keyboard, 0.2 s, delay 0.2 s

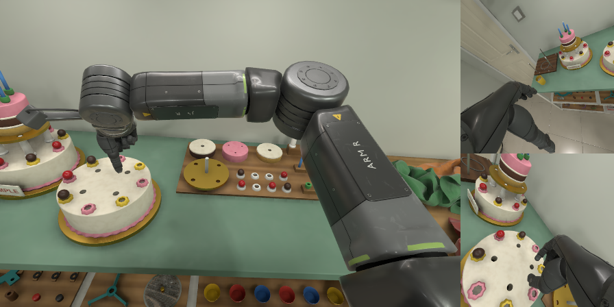R -232 339 402, -1 100 0, -46 -1 89, 18, tips 15 24 124, 15 70 126, 7 44 74, -10 41 65, -22 39 59. L -530 120 25, 0 100 0, 57 0 -82, 96, tips 15 12 123, 21 -106 124, 4 -106 125, -13 -107 122, -28 -104 102. Base. Head -35 30. Camera 476, 5 59 80, 100 -8 0

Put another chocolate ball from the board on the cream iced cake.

R> d56 f9 w9 e5
